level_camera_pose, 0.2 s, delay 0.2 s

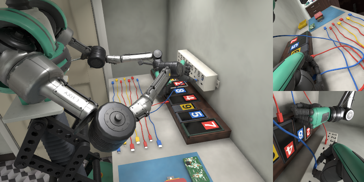R 228 399 723, 82 54 18, -25 5 97, 3, tips 16 34 124, 16 60 126, 7 45 64, -10 42 57, -22 42 51. L 88 540 807, -10 99 -12, -29 9 95, 0, tips 20 -38 106, 20 -53 108, 6 -43 69, -10 -41 61, -21 -40 55. Base. Camera 1418, -3 52 85, 100 6 0
R557600431582554518475505597003t500500500i500500500m500500500r500500500l500500500 L522635452490599488471509595000t500500500i500500500m500500500r500500500l500500500 B500500500

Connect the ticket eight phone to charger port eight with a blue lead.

R558600431582554519474505596000t500513496i502485495m500500499r500501499 L525635453490599488471509595000t499493496i500506496m500500498r500500499
